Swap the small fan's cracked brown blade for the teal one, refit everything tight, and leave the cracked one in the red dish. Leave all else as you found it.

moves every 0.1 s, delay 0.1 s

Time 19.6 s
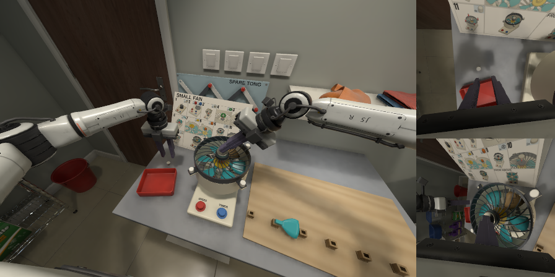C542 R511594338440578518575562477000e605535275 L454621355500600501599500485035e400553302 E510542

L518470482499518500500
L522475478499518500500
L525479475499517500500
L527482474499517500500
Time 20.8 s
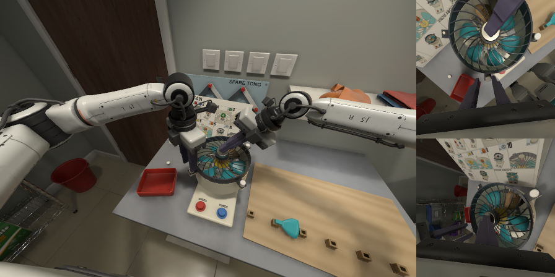C542 R511594338440578518575562477000e605535275 L483601324499600500561501421035e411545308 E510542

L502512499500501499500
hold
hold
hold
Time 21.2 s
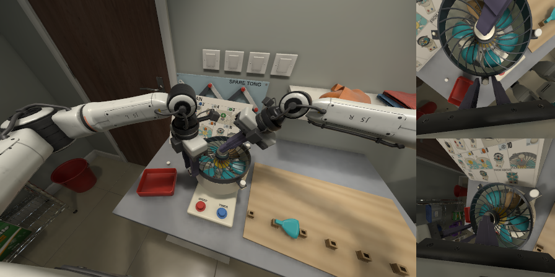C542 R511594338440578518575562477000e605535275 L484605323500600500559500419035e411548308 E510542

L499501502500500500465
hold
hold
L500501501
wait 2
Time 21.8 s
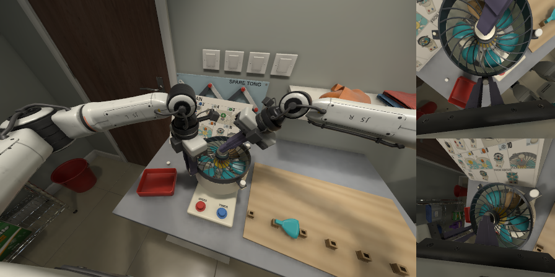C542 R511594338440578518575562477000e605535275 L484605323500600501559501419017e411547308 E510542

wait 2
L500499501
L500498501
L500493501
L499488500
L496484498
L492489496499498500500
R498507501 L486499490499495500500
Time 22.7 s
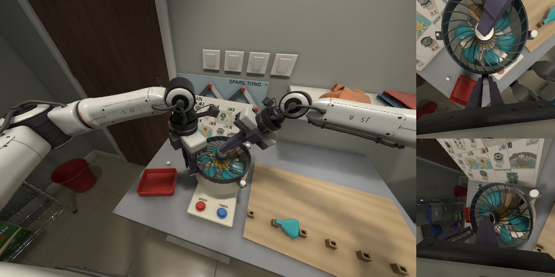C542 R511594338440578518575562477000e605535275 L484600322500600501559501419017e411545308 E510542

R498503501499500499534 L480512485500493500500
R498495501499501498500 L479527484500492500500
R499486501499503497500 L481538485499491500500
R505484503499507495500 L482544485499491500500
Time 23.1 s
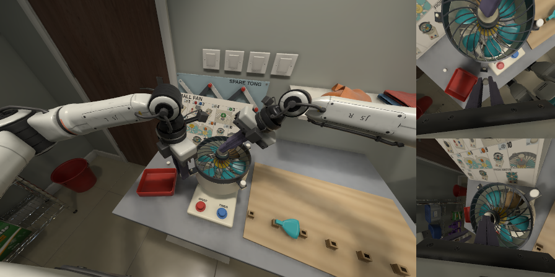C542 R510593338442579518576561476010e605533275 L476605316500600501567500426017e403548304 E510542

R510488505498510493500e493474501 L483545486500491500500
R514495507496512491500e489474503 L484545486500491500500
R518501510495514489500e487481505 L484544486500491500500
R521506511494514489500e487487506 L484543487500491500500
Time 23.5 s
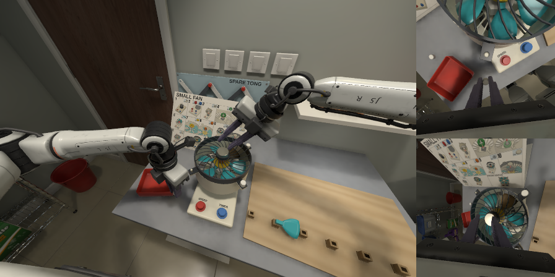C542 R514588340453585522577552464034e602523276 L469624310500600500577500436017e395556297 E510542

R521507511494514490500 L485541488500492500500
R521508511493514490500 L489534491500494500500
R521508510493514490500 L493525494500496500500
R520508509492514491500 L497515498
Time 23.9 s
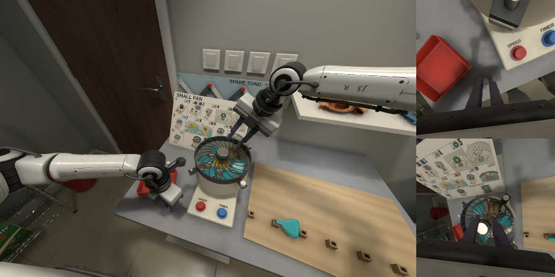C542 R523591345472594521574535443034e596519279 L463642304500600500584500445017e390563291 E510542

R520508509492514492500 L500508500
R519508509492514492500 L500503500
R519508508491514492500
R519508509491513493500
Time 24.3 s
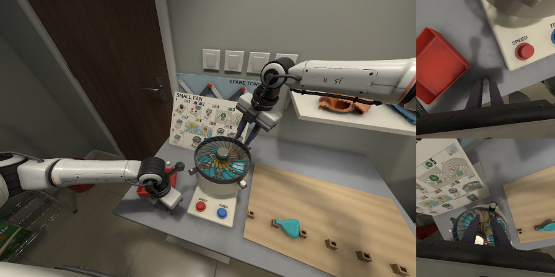C542 R532594349488598513563518424034e588518283 L462646304500600500585500447017e389564290 E510542

R517507508491512494500
R513505505493509495500
R507503503496506497500 L500502500500500500517
hold
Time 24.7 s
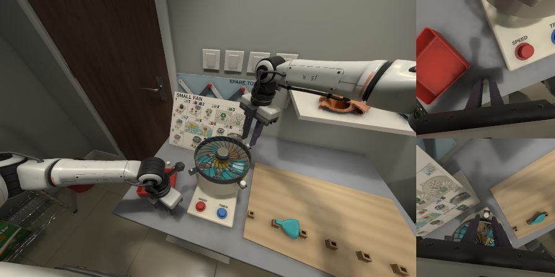C542 R539597352499600501549502413034e578521287 L462646304500600500585500447017e389564290 E510542

R501500501
hold
hold
hold
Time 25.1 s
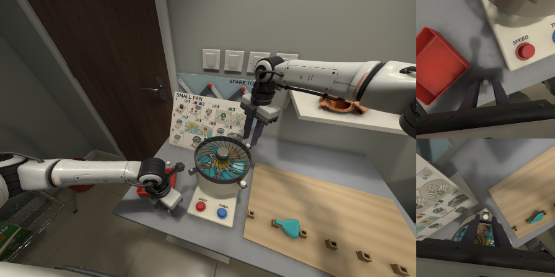C542 R540597352500600500547500412034e577521287 L462647304500600500585500447034e389564290 E510542

hold
L500499500
L500499499
L500499499
hold
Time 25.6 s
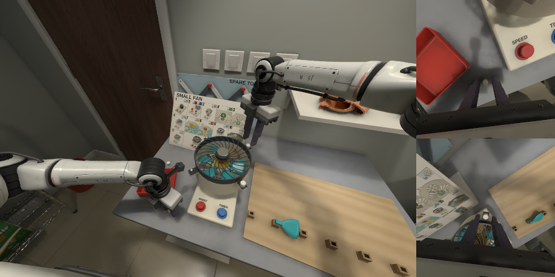C542 R540597352500600500547500412034e577521287 L462646303500600500585500447034e389564290 E510542

hold
R498505499 L501493500
R497510498 L502485500500499499466
R496515498 L504472502498498497500
R496516499 L507461504497498495500
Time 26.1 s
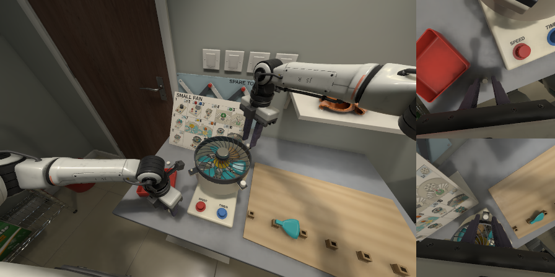C542 R540599352500600500547500412034e577522287 L462643303501600500585499447034e389563290 E510542

R497513499 L511453506496497494500
R499508500500500500466 L513450507495496492500
R500504500 L514449508494496491500
L514449508494496491500
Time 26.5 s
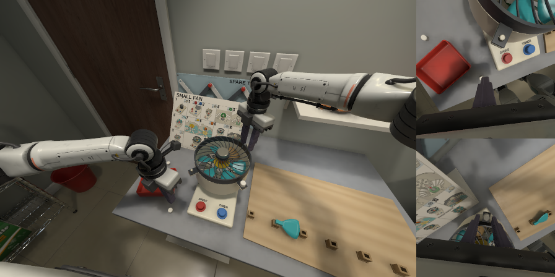C542 R538605351500600500547500412034e577525288 L467623306511599495587488451000e387556291 E510542

L514449507495496491500e498483503
L515450508495496490500e501483504
L520456512495496490500
L525465517495496490500
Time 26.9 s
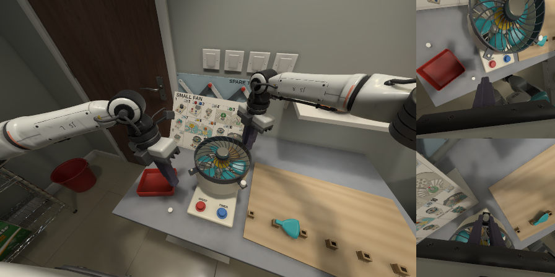C542 R538605351500600500547500412016e577525288 L473600309525596488587472458000e386548292 E510542

L533479523496496490500
L540491528496495490500
L544498531496495490500
L545500532497496490500
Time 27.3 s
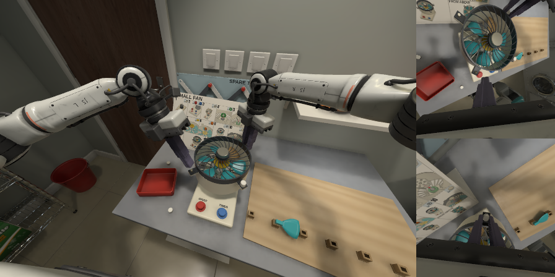C542 R538605351500600500547500412016e577525288 L487590319540590484584457466000e394548299 E510542

L544501532497496490500
L540503530498495491500
L531508522499496492500
L521513514499497494500
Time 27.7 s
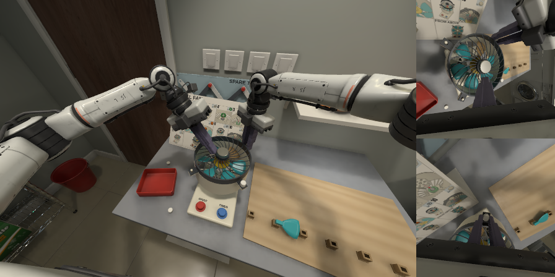C542 R538605351500600500547500412016e577525288 L506590332554582481578443474000e408552306 E510542

L511515507
L505514501500499499500
L502510499
L502511499
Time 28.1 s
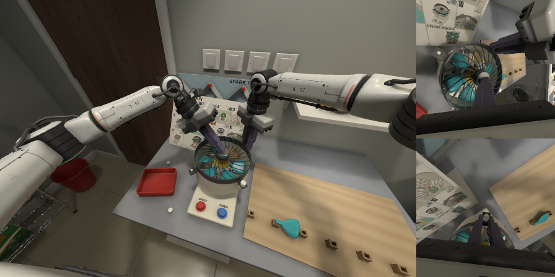C542 R539605351500600500547500412016e577525288 L512594336559579482575438477000e412556307 E510542

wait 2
R500498500
R500496500
R500492500
R500486500
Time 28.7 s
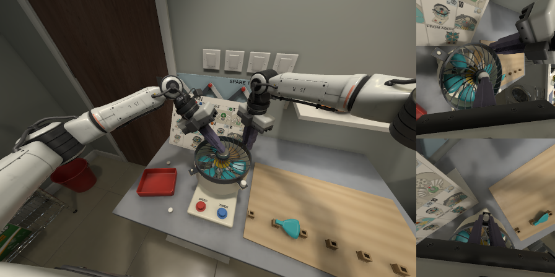C542 R539605351500600500547500412016e577525288 L512594336559578482575438477000e412556306 E510542

R500478498
R500474493500498500500
R500483481500496500500e515481491
R502489470500495500500e524479486 L502511499500500501500
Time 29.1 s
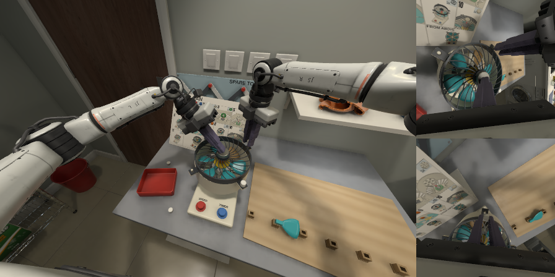C542 R539597349500600500549500413016e579521287 L512594337560578482575438477000e412556307 E510542

R503495459499494500500
R503499453499493500500
R502502451499493500500
R502506452498493500500
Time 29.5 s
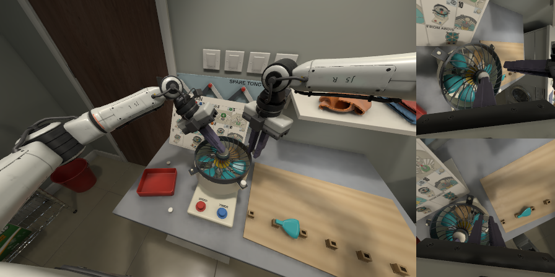C542 R539594330500600501557501418016e591513280 L512594336560578482575438477000e412556307 E510542

R502516457498493500500
R502527462499493501500e515503491
R502536467499493501500
R501540470499493500500
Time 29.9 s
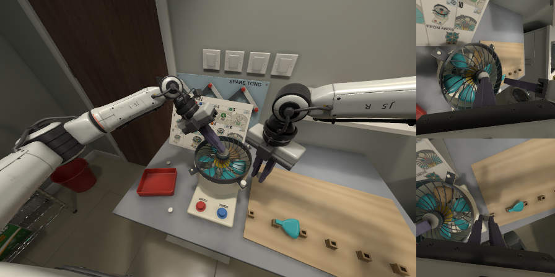C542 R540603312500600501566501425016e600512274 L512594337560578482575438477000e412556307 E510542

R501542471499493500500
R501542471500493500500
R501541471500493500500
R501541471500493500500e500517505
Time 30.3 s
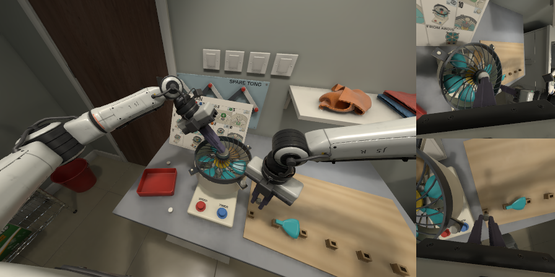C542 R540621298500600500574500432016e603519274 L512594336560578482575438477000e412556307 E510542

R502541471500494500500e498518506
R501538474499494500500e498522506
R501532481499495501500e503526502
R501525488500497501500e505526499
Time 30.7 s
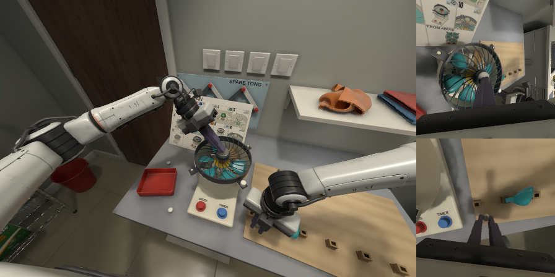C542 R540638286500600500580500440016e602528277 L512594337560578482575438477000e412556307 E510542

R501515495500499500500e503518499 Le500500500
R501507499500500499518
R501503501500500500500
hold
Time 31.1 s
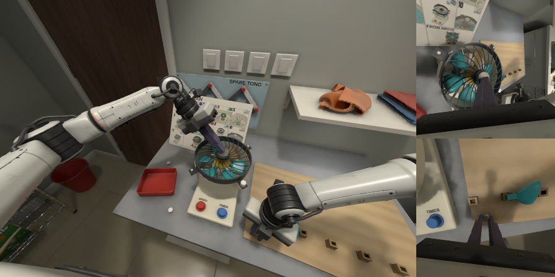C542 R540644283500600500581500441016e603536277 L512594336560578482575438477000e412555307 E510542

hold
hold
hold
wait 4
R501501502
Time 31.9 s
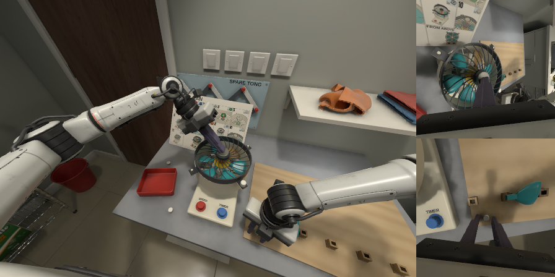C542 R541644284500600500581500441034e604536277 L512594336560578482575438477000e412555307 E510542

hold
R500501501
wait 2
R501495501
R500488501500499500500
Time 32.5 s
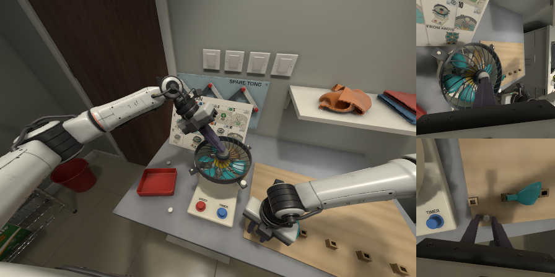C542 R541644284500600500581500441034e604536277 L512594336560578482575438477000e412555307 E510542

R498478504500495500500
R497471507500490500500
R496468510499486500500
R494468512499484500500
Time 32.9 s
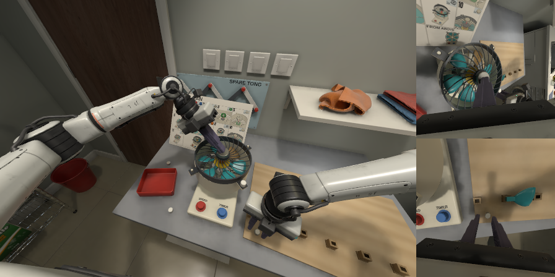C542 R540635285500600501585500448034e604530276 L512594336560578482575438477000e412555307 E510542

R493468513500483500500
R494468513500482500500
R494468513500482500500e494481498
R494468513500482500500e494481498
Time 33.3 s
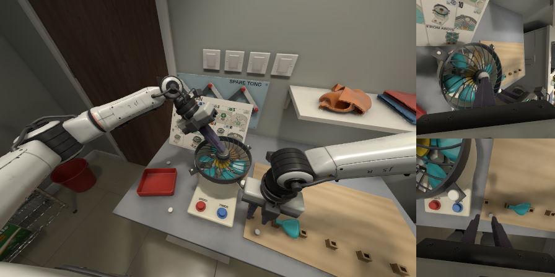C542 R537620290500600500596500471034e603521275 L512594337560578482575438477000e412555307 E510542

R493468513500482500500
R493469513499482500500
R493472515499482500500
R491477518500482500500
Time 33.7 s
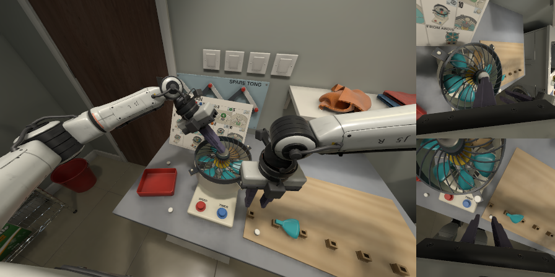C542 R533606296500600500600500499034e601514274 L512594337560578482575438477000e412555307 E510542

R488489522500482500500
R487501524500483500500
R489510522500487500500
R492513517500491500500
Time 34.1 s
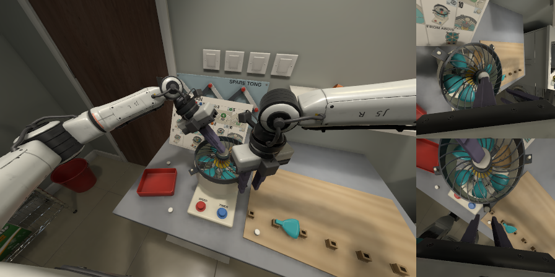C542 R528600304500600500597500526034e596514277 L512594336560578482575438477000e412555307 E510542

R496513510500495500500
R499510504
hold
hold
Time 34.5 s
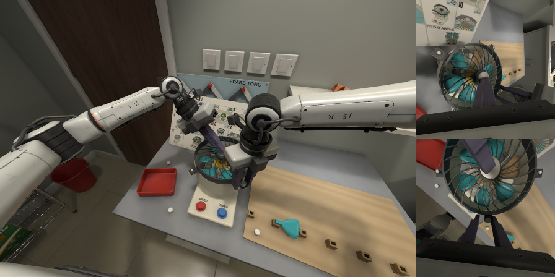C542 R526605309500600499594500534034e592518281 L512594336560578482575438477000e412555307 E510542

hold
R500501501500500500465
hold
R501501501
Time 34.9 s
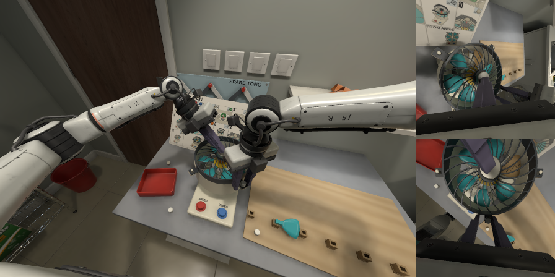C542 R526605309500600500594500534034e592518281 L512594336560578482575438477000e412555307 E510542

R500501501500500501500
hold
hold
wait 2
R496499500
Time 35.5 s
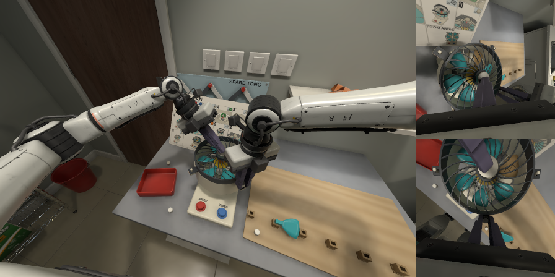C542 R527605309501600500594499534016e592518281 L512594337560578482575438477000e411555307 E510542

R496497500
R496492500e499493498
R497486500
R502477500500500501500
R511475501500502501500
